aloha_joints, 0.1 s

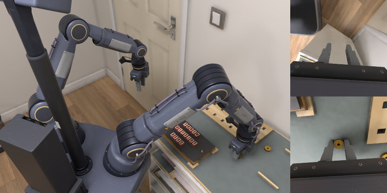R joints 52 28 -4 97 -15 39 -105, 302 -560 23, 0 0 -100, 87 -50 0, 26. L joints -39 50 -13 86 -8 54 124, 470 -32 109, 0 -1 -100, 100 -3 0, 36. Torso joints 503. Base. Camera -423 -508 984, 65 33 -68, 41 -91 -5
[-0.687, 0.879, -0.228, 1.504, -0.148, 0.949, 2.160, 0.33, 0.904, 0.494, -0.068, 1.698, -0.260, 0.674, -1.826, 0.24, 0.503, 0.000, 0.000, 0.000]

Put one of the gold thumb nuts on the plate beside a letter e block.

[-0.686, 0.879, -0.228, 1.505, -0.148, 0.948, 2.160, 0.33, 0.904, 0.493, -0.068, 1.700, -0.260, 0.673, -1.826, 0.00, 0.503, 0.000, 0.000, 0.000]
